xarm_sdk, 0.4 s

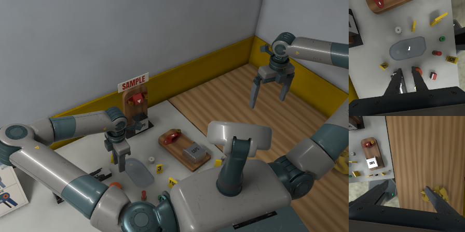R 448 -403 310, 0 0 -100, 0 -100 0, 128. L 501 194 90, 1 0 -100, -98 -18 -1, 34. Base. Camera -397 372 1239, 66 -30 -69, -37 -93 5
right.set_servo_cartesian([447.7, -403.4, 310.4, -179.8, 0.1, 0.0])
right.set_gripper_position(850)
left.set_servo_cartesian([500.5, 194.0, 90.4, -179.6, -0.3, -79.6])
left.set_gripper_position(229)
base.move(0.0, 0.0, 0.0)

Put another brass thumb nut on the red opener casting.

right.set_servo_cartesian([447.5, -402.8, 310.7, -179.9, 0.2, 0.0])
left.set_servo_cartesian([456.9, 291.1, 83.2, -179.9, 0.1, -79.6])
